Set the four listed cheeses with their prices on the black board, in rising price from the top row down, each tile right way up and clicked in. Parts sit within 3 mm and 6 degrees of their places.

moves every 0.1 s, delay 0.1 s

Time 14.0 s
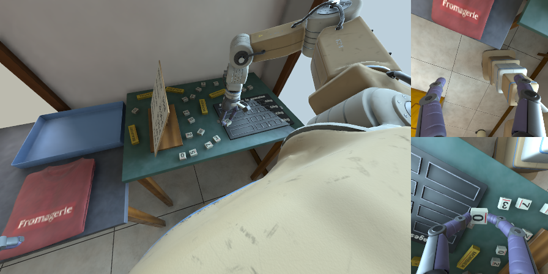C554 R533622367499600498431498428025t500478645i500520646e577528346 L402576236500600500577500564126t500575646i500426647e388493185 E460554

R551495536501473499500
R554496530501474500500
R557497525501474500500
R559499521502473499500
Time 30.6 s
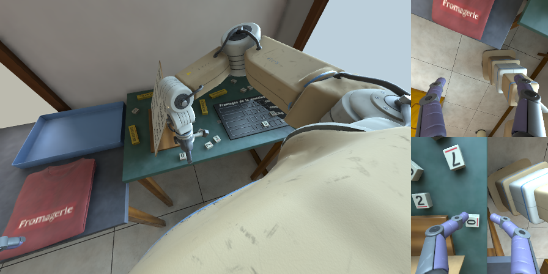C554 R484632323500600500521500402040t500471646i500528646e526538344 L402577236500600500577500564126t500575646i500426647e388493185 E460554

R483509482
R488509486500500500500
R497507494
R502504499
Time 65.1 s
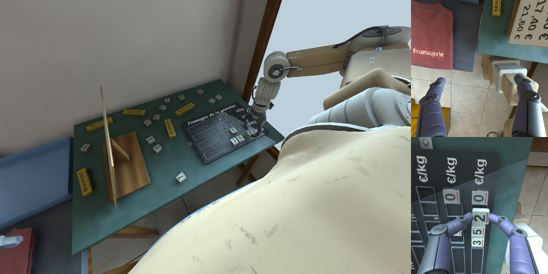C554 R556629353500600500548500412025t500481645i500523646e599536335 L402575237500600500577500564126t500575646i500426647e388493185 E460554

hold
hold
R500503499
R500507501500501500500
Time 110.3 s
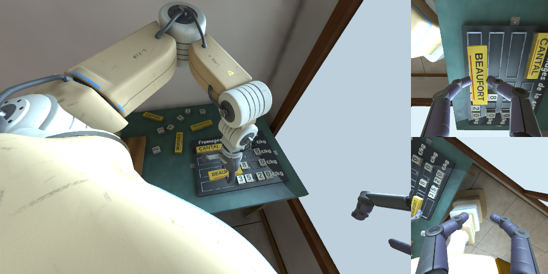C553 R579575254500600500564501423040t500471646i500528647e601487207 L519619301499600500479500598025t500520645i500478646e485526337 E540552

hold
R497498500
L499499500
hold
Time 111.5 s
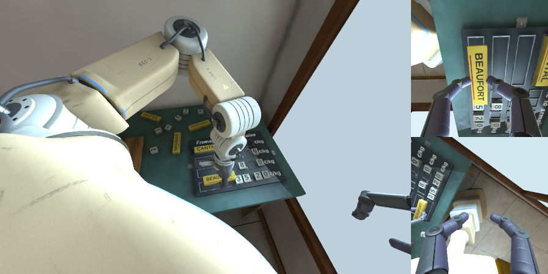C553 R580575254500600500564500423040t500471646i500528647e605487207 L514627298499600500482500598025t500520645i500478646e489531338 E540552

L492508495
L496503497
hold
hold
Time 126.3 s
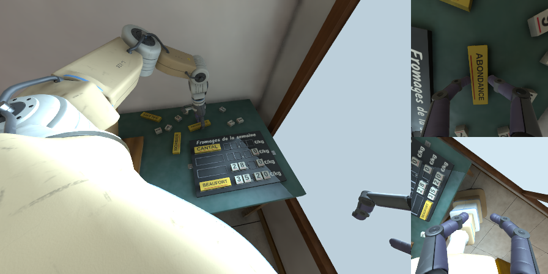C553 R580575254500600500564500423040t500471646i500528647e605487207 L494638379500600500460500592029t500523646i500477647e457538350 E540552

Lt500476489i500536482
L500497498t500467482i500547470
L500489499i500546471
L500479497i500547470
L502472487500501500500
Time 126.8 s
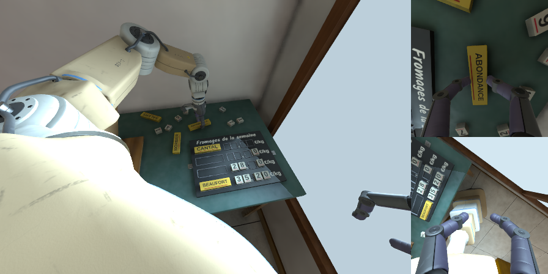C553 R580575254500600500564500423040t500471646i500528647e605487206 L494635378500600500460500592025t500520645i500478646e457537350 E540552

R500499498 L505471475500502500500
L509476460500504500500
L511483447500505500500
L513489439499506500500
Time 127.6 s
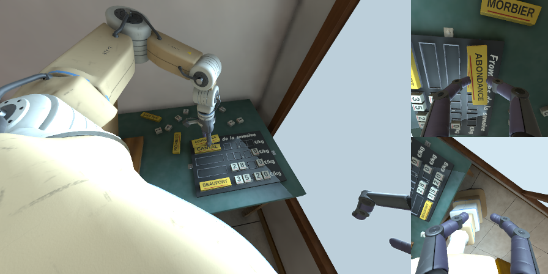C553 R580575254500600500564500423040t500471646i500528647e605487207 L503623338500600501473499596025t500520645i500478646e456529349 E540552

L513509440499506500500
L509511452499505500500
L507510465499504500500
L504507478e518505494
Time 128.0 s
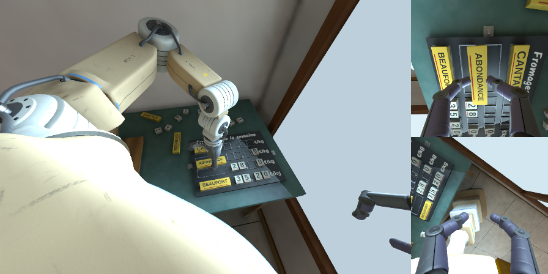C553 R580575255500600500564500423040t500471646i500528647e605487207 L508629313499600500482499598025t500520645i500478646e475534345 E540552

L502504489499501500500
L500502495
L499500498
hold
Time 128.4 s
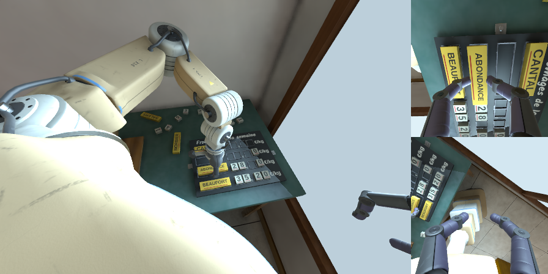C553 R580575254500600500564500423040t500471646i500528647e605487207 L509630310499600500483500599025t500520645i500478646e478535344 E540552

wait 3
L499499500
hold
L499499500
hold
hold
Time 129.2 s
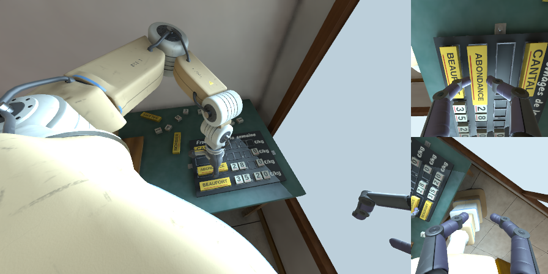C553 R580575254500600500564500423040t500471646i500528647e605487207 L509630311499600500483500599025t500520645i500478646e477535345 E540552

L499503499
L499507500500501500500
L499507500
L499506499
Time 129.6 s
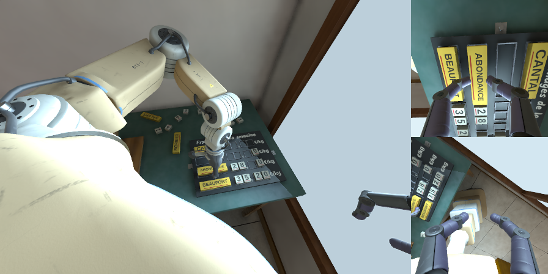C553 R580575254500600500564500423040t500471646i500528647e605487207 L509633311499600499484500599025t500520645i500478646e477537345 E540552

L499505499
L499506499
L500508499
L499510499
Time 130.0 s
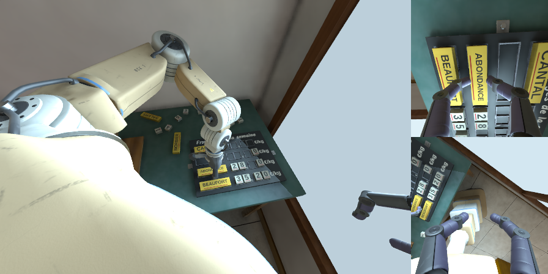C553 R580575254500600500564500423040t500471646i500528647e605487207 L509636311499600499484501599025t500520645i500478646e477539345 E540552

L499510499
Li500546473
hold
hold
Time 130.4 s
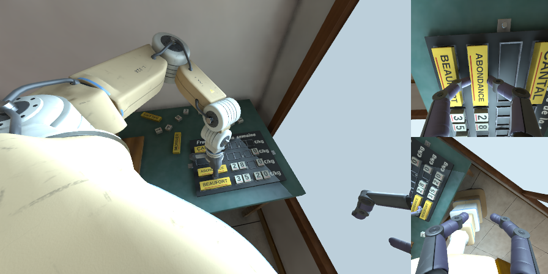C553 R581575255500600500564500423040t500471646i500528647e605487208 L509636311500600499484501599025t500520645i500479645e478540345 E540552

L499505500t500475489i500537482
L499500499t500491497i500514496
L499498499t500501500i500499500
L499496499t500503500i500498500
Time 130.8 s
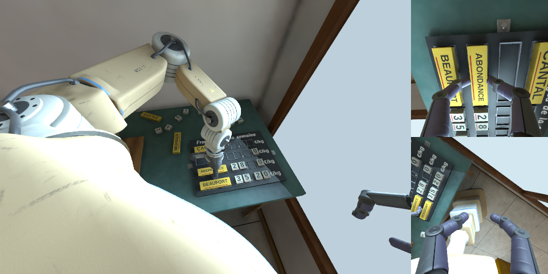C553 R581575255500600500564500423040t500471646i500528647e605487207 L509636311499600499484501599026t500521645i500478646e478540345 E540552

L499489499t500504500i500497500
L498483500501499499500t500503500
L493479505500493499500t500503500i500498500
L485479512500485500500t500503500i500498500
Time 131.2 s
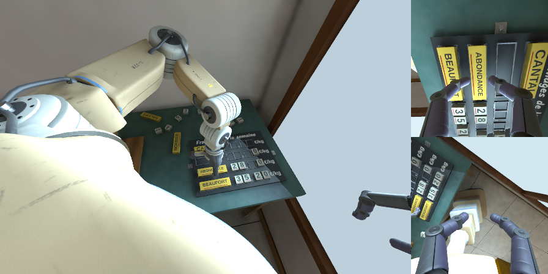C553 R580575254500600500564500423040t500471646i500528647e604487207 L508631311500600500482500598033t500525645i500475646e477537345 E540552

L475482521500476501500t500503501i500498501
L466486530500469501500e452487511
L460491535500464500500t500502501i500498500
L458495537500461500500i500499500
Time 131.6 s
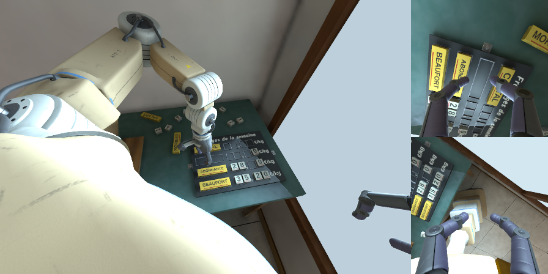C553 R580575254500600500564500423040t500471646i500528647e605487207 L497624322500600500445500583039t500528646i500472647e461531349 E540552

L457499538500461500500
L457502538500461500500
L461507534500463501500
L464511532501465501500
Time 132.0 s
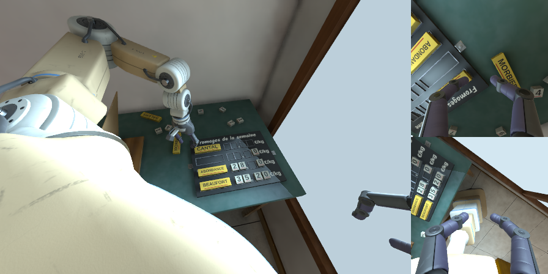C553 R580575254500600500564500423040t500471646i500528647e605487207 L479625339501600499408501538040t500529646i500472647e434532349 E540552

L472513525501472501500
L480512517501479500500
L487509510501486500500
L494504504501493500500
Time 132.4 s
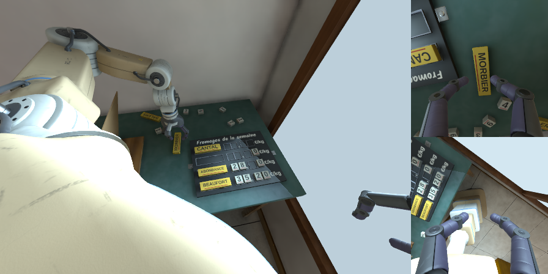C553 R581575255500600500564500423040t500471646i500528647e605487207 L467631349501600499400501499040t500529646i500472647e421536344 E540552

L498501501
hold
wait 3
L501498498
hold
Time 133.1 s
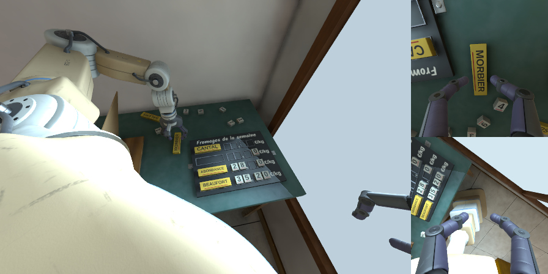C553 R581575255500600500564500423040t500471646i500528647e605487207 L466632350501600500400501495040t500529646i500472647e419537344 E540552

L501498498
hold
hold
L499507498e505500503
L498514497
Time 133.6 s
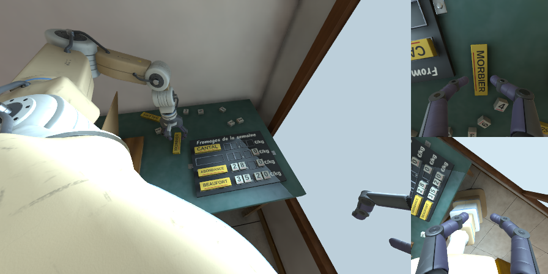C553 R581575255500600500564500423040t500471646i500528647e605487207 L467632350501600500400501496040t500529646i500472647e420537344 E540552

L499512498500500500500
L499509498t500495500i500505500
L500505499
L500501499t500495500i500505500
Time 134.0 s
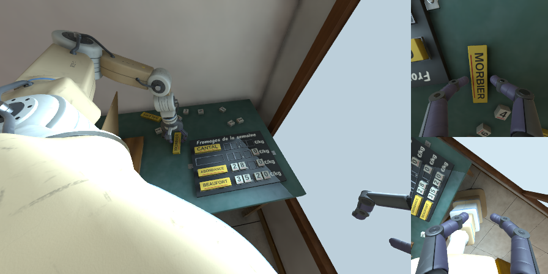C553 R580575255500600500564500423040t500471646i500528647e605487207 L466638350500600500400500496039t500528646i500472647e421539345 E540552

Lt500495500i500505500
L500499498t500495500i500505500
Lt500495499i500508498
Lt500483493i500527489
L500497499t500471485i500542476
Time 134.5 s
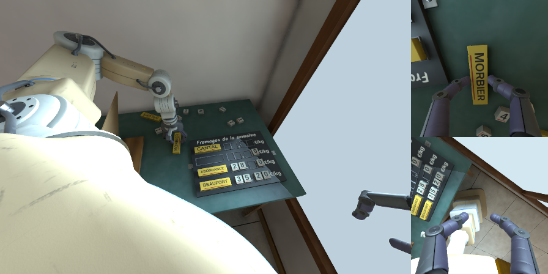C553 R581575255500600500564500423040t500471646i500528647e605487207 L466638350500600500400500496029t500522646i500477647e421539345 E540552

L500489499t500468483i500545472
L501480498500501500500t500468483i500546471
L506473494500507500500
L513471490500514500500
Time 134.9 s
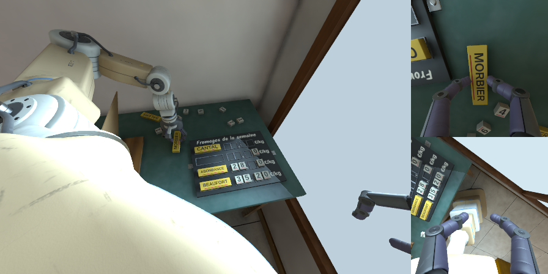C553 R581575254500600500564500423040t500471646i500528647e605487207 L466633349501600500400501497025t500520645i500478646e420536344 E540552

L523476485500524501500
L532484480500531501500
L538489476500536500500e543490511
L540494474500538500500e547491510
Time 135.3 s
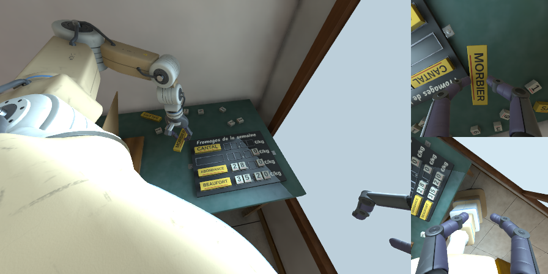C553 R581575255500600500564500423040t500471646i500528647e605487207 L476625344500600500404500530025t500520645i500478646e428533347 E540552

L539498474500539500500e549495507
L540501474499539500500
L538505475499537500500
L533508478500534499500
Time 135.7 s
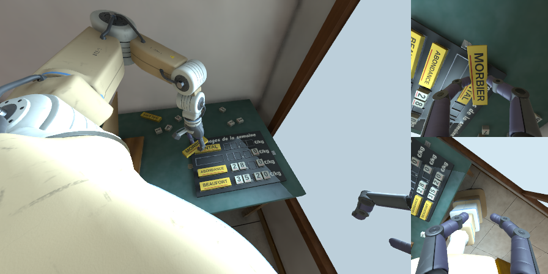C553 R580575255500600500564500423040t500471646i500528647e605487207 L493624333499600500438500578025t500520645i500478646e449531350 E540552

L527510482500528499500
L519510487500521499500
L511508492500514500500
L505504496500507500500
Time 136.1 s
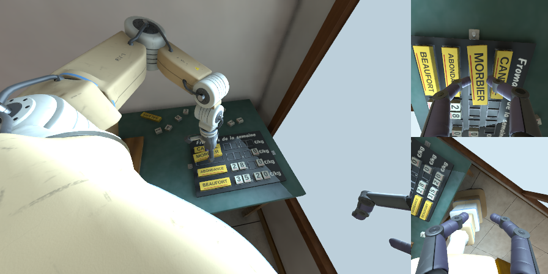C553 R580575254500600500564500423040t500471646i500528647e605487207 L505629325500600499479500598025t500520645i500478646e466534348 E540552

hold
L500499499
L500499499500500499500
hold
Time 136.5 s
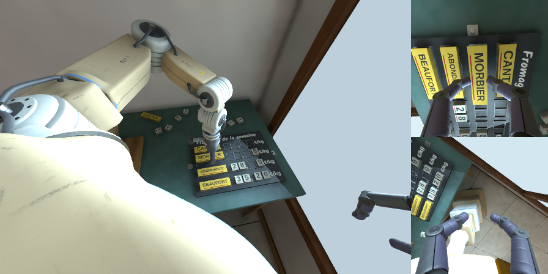C553 R580575254500600500564500423040t500471646i500528647e605487207 L506630325499600499483501599025t500520645i500478646e467535348 E540552

L499498499
L499499499
L500503499
L500507499
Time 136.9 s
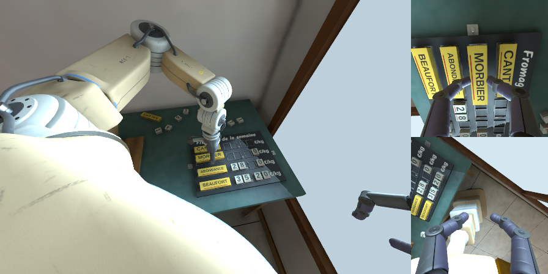C553 R580575254500600500564500423040t500471646i500528647e605487207 L507631325500600499483501599025t500520645i500478646e466535348 E540552

L499507499
L499506499
L499505499
L499505499
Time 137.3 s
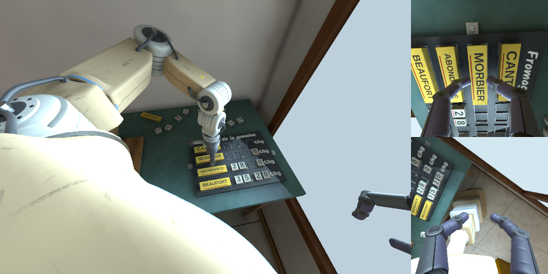C553 R580575254500600500564500423040t500471646i500528647e605487207 L507634324500600499483501599025t500520645i500478646e467537348 E540552

L499509499e506504498
L500511499e506505498
L499510499e505508498
hold
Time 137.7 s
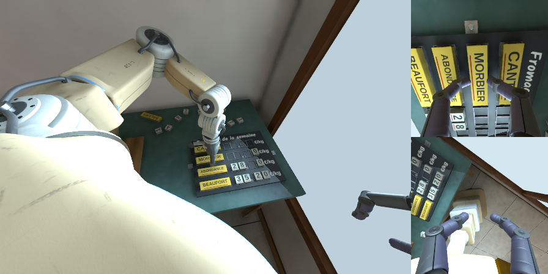C553 R580575255500600500564500423040t500471646i500528647e605487208 L507636325500600500483500599025t500520645i500479645e468538348 E540552

Li500545474
hold
Lt500475489i500536482
L499504499t500491497i500514496
L499500499t500501500i500500501
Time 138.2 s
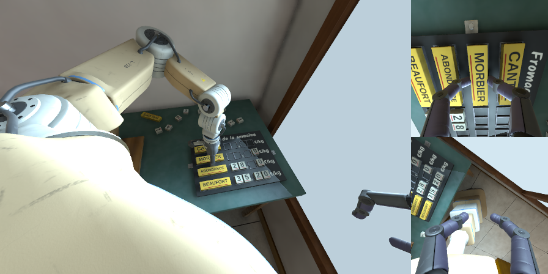C553 R581575255500600500564500423040t500471646i500528647e605487208 L507636325500600499483501599025t500520645i500479645e468538349 E540552

L499498498t500503500i500498500
L500495498t500504500i500497500
L500489499
L498483500
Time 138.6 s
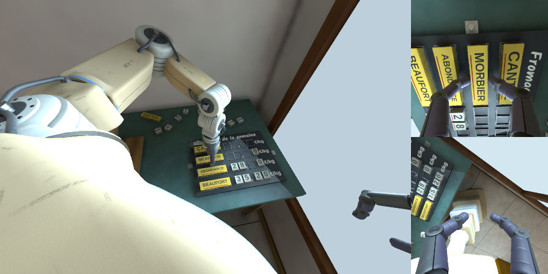C553 R580575255500600500564500423040t500471646i500528647e605487207 L507635324500600499483501599032t500524645i500476646e467536348 E540552

L493480508501497500500t500502500i500498500
L487480518500494500500t500503501i500498501
L479483531500491501500i500497501
L472486542500488501500t500502501
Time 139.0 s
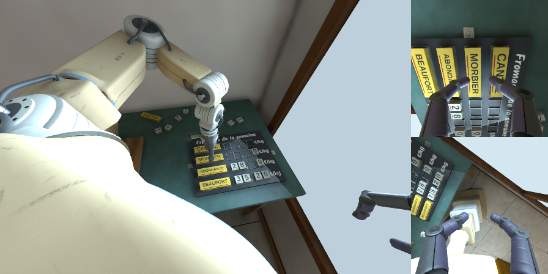C553 R580575254500600500564500423040t500471646i500528647e605487207 L504628329500600500479500598036t500526645i500474646e461532349 E540552

L467490550500486500500
L465494552500485500500e460496499
L463496555501484500500
L464498554501485501500
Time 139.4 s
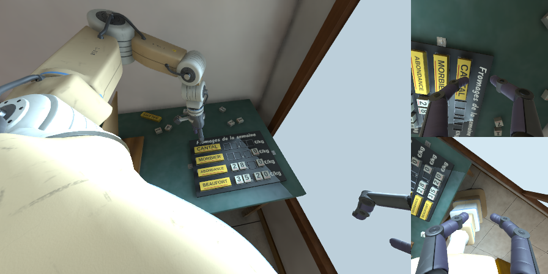C553 R580575254500600500564500423040t500471646i500528647e605487207 L489624353500600499457501590040t500528646i500472646e439530349 E540552

L464502554501485501500
L465504553501485500500
L467508551501485500500
L471511545501486501500
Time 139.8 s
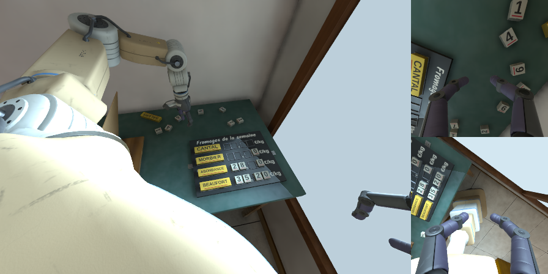C553 R580575254500600500564500423040t500471646i500528647e605487207 L473625377501600498437502578040t500528646i500472646e434533349 E540552

L475512537502489501500
L483511526502492501500
L490508516501495501500
L496504508501497500500
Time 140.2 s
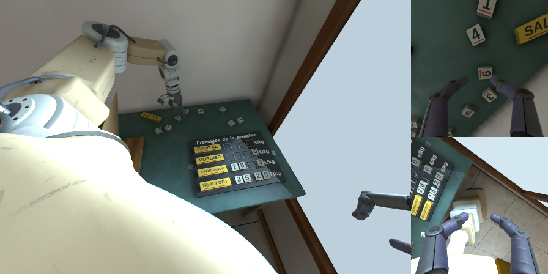C553 R580575254500600500564500423040t500471646i500528647e605487206 L464631392500600499426501567040t500528646i500472646e440537349 E540552

L499501502
hold
hold
hold
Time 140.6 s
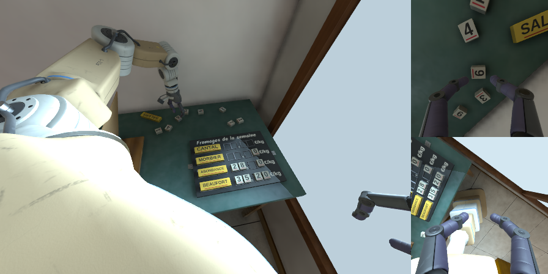C553 R580575254500600500564500423040t500471646i500528647e605487207 L463632393500600499425501566040t500528646i500472646e440538350 E540552

L500506496
L499514495
L499513497
L500509498t500496500i500505500
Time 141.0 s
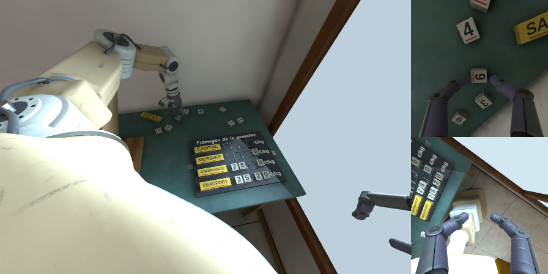C553 R580575254500600500564500423040t500471646i500528647e605487207 L463637393500600499425501566040t500528646i500472646e441541350 E540552

L500504498
L500501498t500496500
Lt500496500i500505500
Lt500496500i500505500
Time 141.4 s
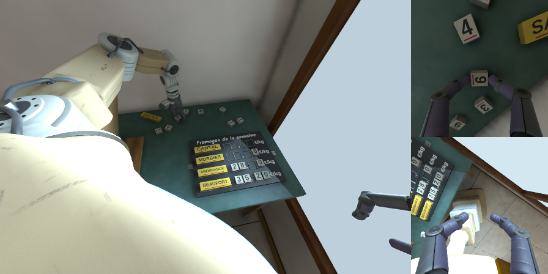C553 R580575254500600500564500423040t500471646i500528647e605487207 L463639393500600499425501566031t500524646i500476646e441542350 E540552

Lt500501500i500501500
Lt500488496i500518494
L500497498t500476489i500535482
L500489498t500467483i500545472
L501480497500501500500
L507475491500502501500t500468484i500544473
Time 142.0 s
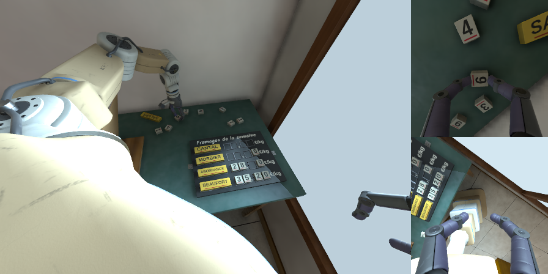C553 R580575254500600500564500423040t500471646i500528647e605487206 L463636393500600499425501566025t500521645i500479646e440539349 E540552

L517473484500504500500
L529478475500506500500
L538485467500508500500
L543490463500510500500
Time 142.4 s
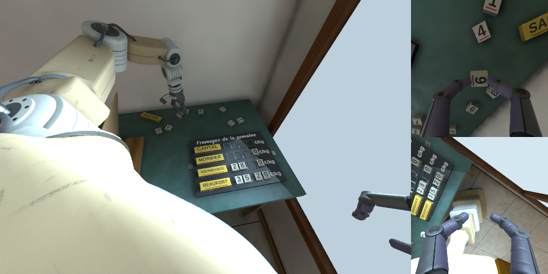C553 R581575254500600500564500423040t500471646i500528647e605487207 L470627387500600500429500570025t500521645i500479646e438535349 E540552

L546492461499510500500
L547494461499510500500
L547495461500510500500e533497501
L547497459499510500500e537496500
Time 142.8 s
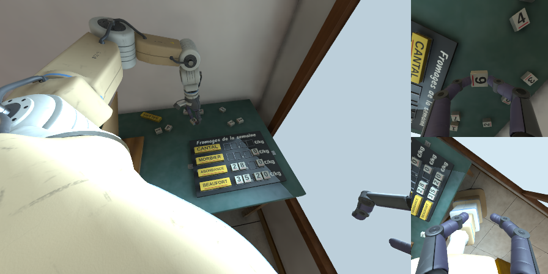C553 R580575254500600500564500423040t500471646i500528647e605487207 L492624369500600500442500581025t500521645i500479646e449533350 E540552

L548497459499510500500e541497498
L547498460499510499500e545494493
L546499460500510499500e546494490
L547500460500510500500
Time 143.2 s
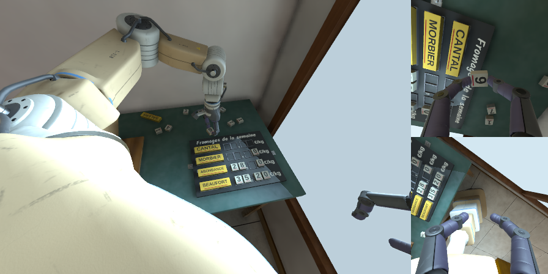C553 R580575254500600500564500423040t500471646i500528647e605487207 L511624353500600500453500588025t500521645i500479646e463531349 E540552

L547501460500510500500
L546503461500510499500
L545505461499510499500
L544506463499510500500
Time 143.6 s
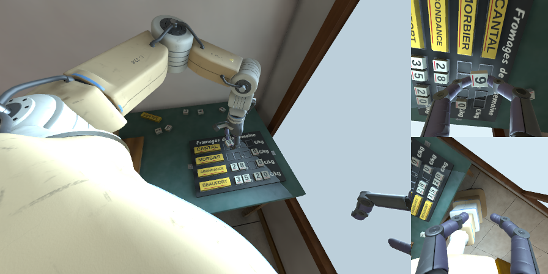C553 R580575254500600500564500423040t500471646i500528647e605487207 L531625336499600500467500595025t500521645i500479646e483532341 E540552

L539508466500509500500
L531508472501507499500
L524507479500505499500
L515505487500504499500
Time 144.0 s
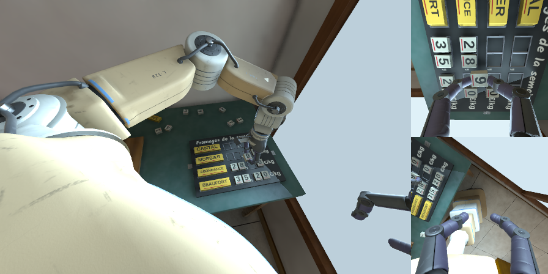C553 R580575254500600500564500423040t500471646i500528647e604487207 L549629322499600500480500598025t500521645i500479646e501536328 E540552

L507502493
L501500497
hold
L498499500
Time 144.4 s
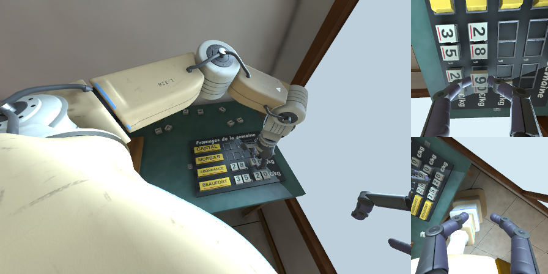C553 R580575254500600500564500423040t500471646i500528647e604487207 L554631318500600500484500599025t500521645i500479646e505538323 E540552

hold
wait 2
L497499500
L497499501
hold
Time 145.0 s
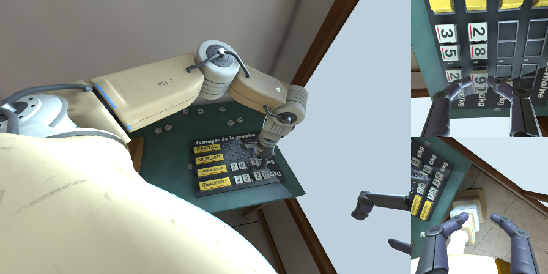C553 R580575254500600500564500423040t500471646i500528647e604487207 L553631318500600500484500599025t500521645i500479646e505538324 E540552

hold
hold
L498503499
L498507499
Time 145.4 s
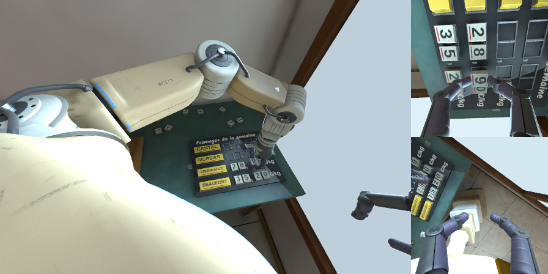C553 R580575254500600500564500423040t500471646i500528647e604487207 L553631318500600500484500599025t500521645i500479646e505538324 E540552

L498508499
L499506499
L499506499
L498505500
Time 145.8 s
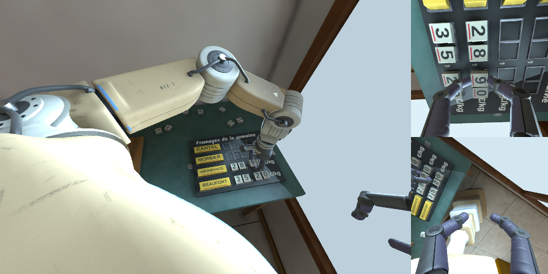C553 R580575254500600500564500423040t500471646i500528647e604487207 L553635318500600500484500599025t500521645i500479646e505541323 E540552

L498506500
L498507500
L497507499
hold
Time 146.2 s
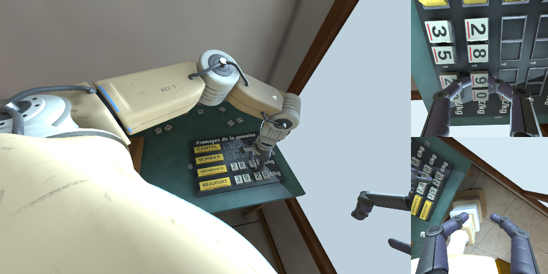C553 R580575255500600500564500423040t500471646i500528647e605487208 L554637318500600500484500599025t500521645i500480645e506542323 E540552

L497506500
hold
Lt500475489i500535482
L498503499t500491497i500513496
L498500499t500501500i500499500
L498498499t500503500i500497500
